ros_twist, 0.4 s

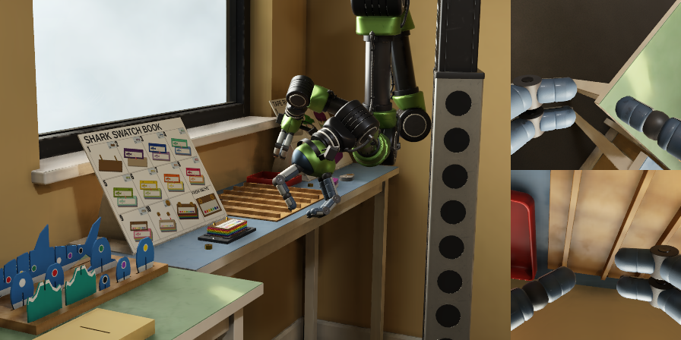R 390 -242 872, 31 -1 -95, -5 100 -2, 28, tips 0 -23 129, 12 21 130, -12 22 131. L 197 641 908, 14 50 -85, 87 35 35, 27, tips 0 23 129, 12 -22 131, -12 -22 131. Base. Camera -15 2164 1270, 19 -97 -18, -98 -20 0

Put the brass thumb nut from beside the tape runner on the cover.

right_twist: {linear: {x: -0.038, y: -0.154, z: -0.004}, angular: {x: 0.09, y: 0.41, z: -0.58}}
right_gripper: {position: 0.027}
right_thumb: {thumb_x: 0.000, thumb_y: 0.000, thumb_z: 0.000}
right_index: {index_x: 0.000, index_y: 0.000, index_z: 0.000}
right_middle: {middle_x: 0.000, middle_y: 0.000, middle_z: 0.000}
left_twist: {linear: {x: 0.000, y: 0.000, z: 0.000}, angular: {x: 0.00, y: 0.00, z: 0.00}}
left_gripper: {position: 0.028}
left_thumb: {thumb_x: 0.000, thumb_y: 0.000, thumb_z: 0.000}
left_index: {index_x: 0.000, index_y: 0.000, index_z: 0.000}
left_middle: {middle_x: 0.000, middle_y: 0.000, middle_z: 0.000}
cmd_vel: {linear: {x: 0.000, y: 0.000}, angular: {z: 0.000}}
